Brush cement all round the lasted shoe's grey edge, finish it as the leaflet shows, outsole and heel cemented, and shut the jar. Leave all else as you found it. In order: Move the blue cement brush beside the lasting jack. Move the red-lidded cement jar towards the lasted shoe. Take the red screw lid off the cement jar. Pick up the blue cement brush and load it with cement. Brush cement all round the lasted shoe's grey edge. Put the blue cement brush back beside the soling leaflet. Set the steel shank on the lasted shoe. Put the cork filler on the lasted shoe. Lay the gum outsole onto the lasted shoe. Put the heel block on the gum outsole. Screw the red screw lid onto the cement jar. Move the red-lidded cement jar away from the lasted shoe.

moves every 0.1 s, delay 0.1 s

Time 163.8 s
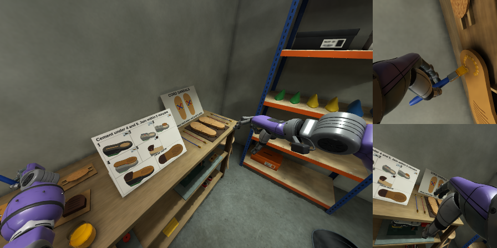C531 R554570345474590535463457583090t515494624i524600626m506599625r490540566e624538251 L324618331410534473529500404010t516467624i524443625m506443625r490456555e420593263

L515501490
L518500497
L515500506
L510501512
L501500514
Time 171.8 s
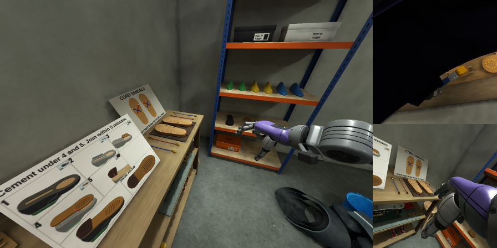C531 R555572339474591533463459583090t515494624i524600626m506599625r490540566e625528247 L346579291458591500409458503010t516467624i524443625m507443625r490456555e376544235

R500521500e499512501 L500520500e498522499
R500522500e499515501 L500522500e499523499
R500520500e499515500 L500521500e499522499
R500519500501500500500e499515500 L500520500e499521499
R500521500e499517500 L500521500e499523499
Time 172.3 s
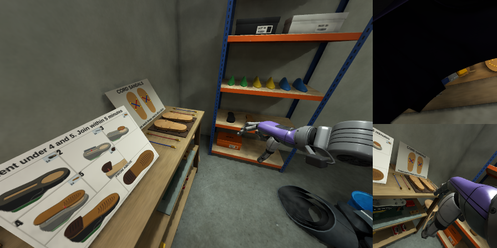C531 R555571336474591534463459583090t515494624i524600626m506599625r490540566e624522244 L347577288458591500409458503010t516467624i524443625m507443625r490456555e376543231

R500521500e499518500 L500521500e499524499
R500523500e500518501 L500522500e499524499
R500522500e499518500 L500522500e499524499
R500516500e499513499 L500516500501500500500e499522500
R500509499 L500509500e499514501
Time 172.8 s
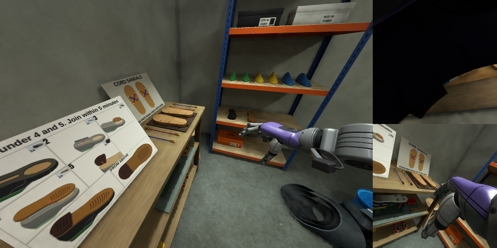C531 R555570333474590534463458583090t515494624i524600626m506599625r490540566e624520241 L347577285458591500409458503010t516467624i524443625m507443625r490456555e376543229

R500503500501500500500 Le500507500
hold
hold
R500501500
hold
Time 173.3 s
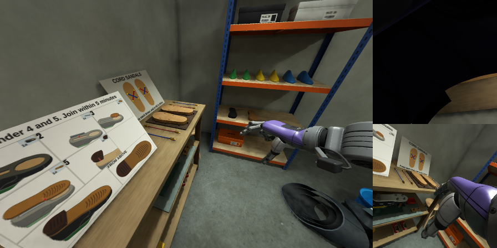C531 R555568332474590535463457583090t515494624i524600626m506599625r490540566e624518240 L347575285458591501409458503010t516467624i524443625m507443625r490456555e375543228

L501501500
L503502502500500499500
L508504505500500496500
L516507510500500492500e502503507
L522510514500500489500e502503510
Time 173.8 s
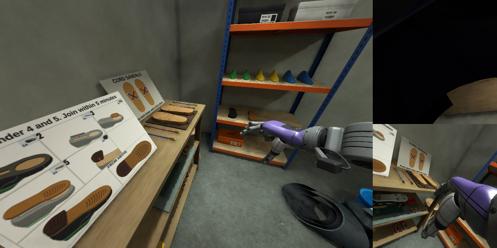C531 R555568332474590535463457583090t515494624i524600626m506599625r490540566e624518240 L349576286460592501408460503010t516467624i524443625m507443625r490456555e376544229

L527513516500500487500e503507513
L530515518499500486500e504508514
L531515521499499486500e505507515
L529515523500499487500e505505517
L525514524500500489500t503480493e506503519
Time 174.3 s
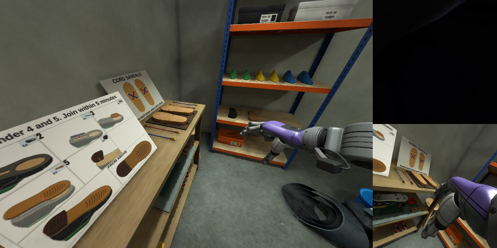C531 R555568332474590535463457583090t515494624i524600626m506599625r490540566e624518240 L364583294481598500402481503010t516467624i524443625m507443625r490456555e377547235

L522513525500500491500e507504522
L519512526500500493500
L517513525500500494500
L514515521501500496500
L511516515501500498500
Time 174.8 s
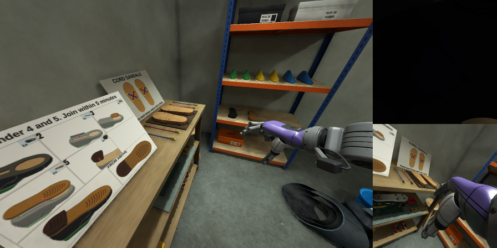C531 R555568332474590535463457583090t515494624i524600626m506599625r490540566e624518240 L376589307497600499400497502010t516467624i524443625m507443625r490456555e382550247

L507515507500500499500
L504514503
L502511501
L501507500
hold
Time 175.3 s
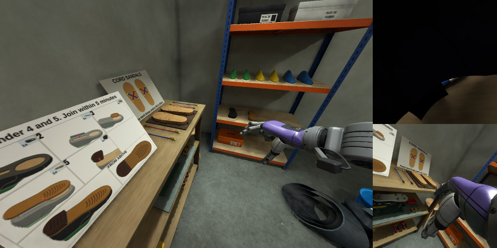C531 R555568332474590535463457583090t515494624i524600626m506599625r490540566e624518240 L379597312500600499400500502010t516467624i524443625m507443625r490456555e384553251

hold
hold
L500501500
L501504500
L501506500
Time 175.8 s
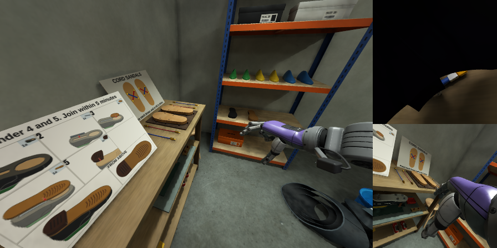C531 R555568332474590535463457583090t515494624i524600626m506599625r490540566e624518240 L379598312500600500400500502010t516467624i524443625m507443625r490456555e384554251

L501506500
L500505500500501499500
L500505500i498509497
L500500500500499500500t501491498i499504499m499504499
Lt500501500i500501500m500501500
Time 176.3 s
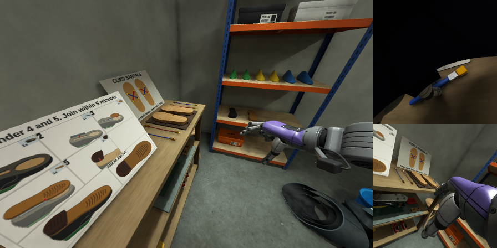C531 R555568332474590535463457583090t515494624i524600626m506599625r490540566e624518240 L379599312500600500400500503010t516467624i524443625m507443625r490456555e385555251

L500500500500500500500i500499500m500499500
Lt500502500m500498500
Lt500502500i500498500m500497500
Lt500503500i500497500m500497500
Lt500509500i500490500m500490500r500502504
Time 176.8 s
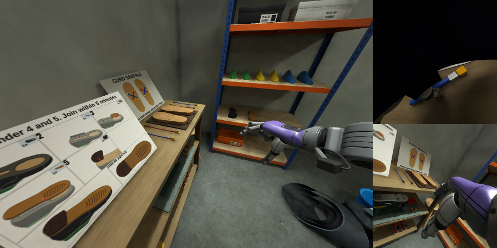C531 R555568332474590535463457583090t515494624i524600626m506599625r490540566e624518240 L380599312500600500400500503014t516470624i524441625m507440625r490456555e385555251

Lt500510500r500503506
Lt499510500r500502507
Lt499503500i500497500r500501506
Lt500498500r500501505
L500496500
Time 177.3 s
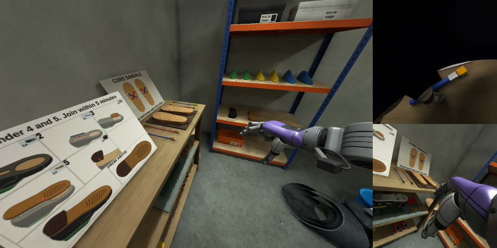C531 R555568332474590535463457583090t515494624i524600626m506599625r490540566e624518240 L380599312500600500400500503035t515481624i524431625m507430625r490459563e385555251

L499492500t500497500r500500502
L497485498500500501500
L494480494500500502500
L489478486500500504500
L484479477500499505500
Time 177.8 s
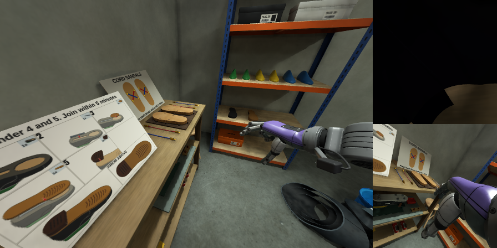C531 R555568332474590535463457583090t515494624i524600626m506599625r490540566e624518240 L378594310498600500400498503032t515477624i524430625m507430625r490460566e384552250

L480482469499497507500
L478485464499494509500t500502500i499497500m500497500
L480488465498487509500t500508500i499492500m500491500
L484490469496480508500t500513500i500486500m500486500
L486490470495471508500t500512500
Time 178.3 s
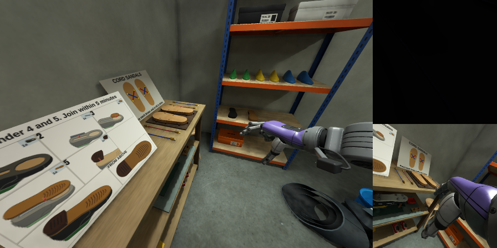C531 R555568332474590535463457583090t515494624i524600626m506599625r490540566e624518240 L368585295485599498401485493037t515479624i523427625m507427625r490460566e377546232

L487491470495464509500
L488491470495460510500i500498500
L488491471494459509500e504457462
L488492474495462508500e507465469
L489494478496467507500
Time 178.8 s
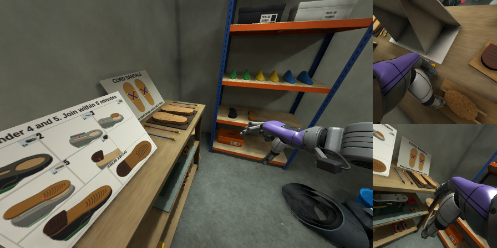C531 R555568332474590535463457583090t515494624i524600626m506599625r490540566e624518240 L361580279477594474428466439060t515491624i524416625m507416625r490460566e375526210

L492496483497476506500
L495497488498484504500
hold
L499499499500498500500
hold
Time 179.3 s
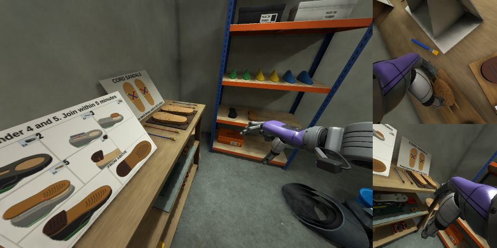C531 R555568332474590535463457583090t515494624i524600626m506599625r490540566e624518240 L358577270481590462460457419060t515491624i524416625m507416625r490460566e378516202

hold
hold
R500497500e500498500 L500497500e500498500
R500492500e500494499 L500492500e500493500
R500486500e500489499 L500487500e500488499
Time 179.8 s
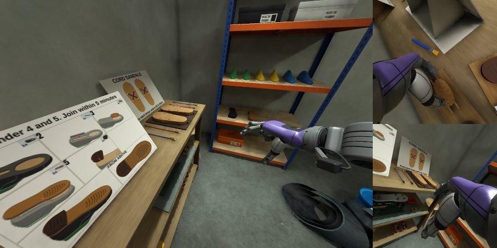C531 R555568332474590535463457583090t515494624i524600626m506599625r490540566e624518240 L358577270481591462460458419060t515491624i524416625m507416625r490460566e378516202

R500481500e500484499 L500482500e500484499
R500477500e500481498 L500478500e500483499
R500476500501500500500e500481498 L500477500e500484499
R500479500e500483498 L500479500e499485499
R500482500e501485499 L500482500e499485499
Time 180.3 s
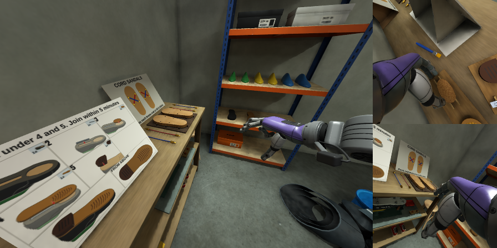C531 R555565334474590535463457582090t515494624i524600626m506599625r490540566e624517241 L357575272481591462460458419060t515491624i524416625m507416625r490460566e378516203

R500479500e501484499 L500479500e499483499
R500478500e501483499 L500478500501500500500e499482499
R500478500e501484499 L500478500e499482498
R500479500e501486499 L500479500e499483499
R500478500e501486499 L500478500e499483500
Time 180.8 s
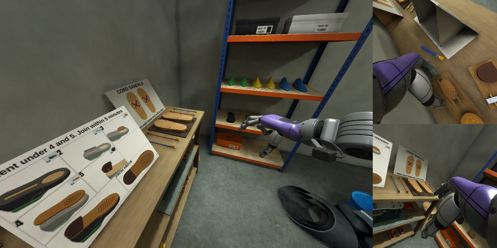C531 R555565336474590536463456582090t515494624i524600626m506599625r490540566e624519243 L357575274481591463460458418060t515491624i524416625m507416625r490460566e377518205

R500479500e501487499 L500480500e499484500
R500480500e501488499 L500481500e499485499
R500480500501500500500e502489499 L500480500e499485499
R500478500e502491498 L500478500e499484499
R500480500e502494499 L500481500e499485499
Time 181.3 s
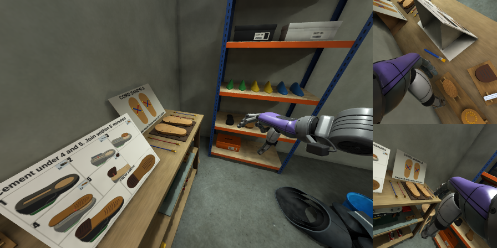C531 R555565339474589536463456582090t515494624i524600626m506599625r490540566e624524245 L357575277481591463460458418060t515491624i524416625m507416625r490460566e376521208

R501481500e502497499 L500481500e499486499
R501478500e501499498 L500478500501500500500e499485498
R500479499e500502499 L500479500e499487499
R500482499e499504499 L500482500e499489499
R500479500e498505499 L500479500e499489500
